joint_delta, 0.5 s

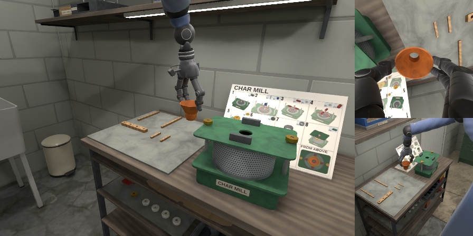R joints 112 27 -123 88 -65 11 72, 910 -195 210, 15 -2 -99, 20 98 1, 86, tips 0 -56 177, 15 51 178, -15 53 178. Torso joints 739. Base. Camera 351 -758 433, 61 71 -35, 76 -65 1

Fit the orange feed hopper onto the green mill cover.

R573581490557459530455485t500506500i500496500m500494500 B500500500
